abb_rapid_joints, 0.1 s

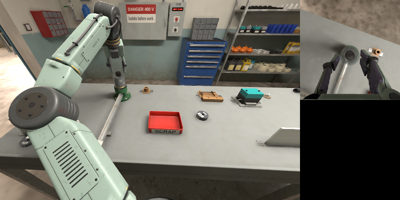R joints -67 112 66 70 -90 -102 145, 776 305 190, 32 17 -93, 48 -88 0, 58. Torso joints 573. Base. Camera 241 17 417, 78 16 -60, 20 -98 0
MoveAbsJ [-66.6,111.5,65.7,69.6,-90.2,-102.1,144.6], vmax, fine, tool0;
g_MoveTo 57.8;
Set_torso [573.1];
Set_base [0.0,0.0,0.0];

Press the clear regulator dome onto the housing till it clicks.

MoveAbsJ [-68.0,113.5,63.7,71.0,-92.1,-104.3,143.4], vmax, fine, tool0;
g_MoveTo 65.9;
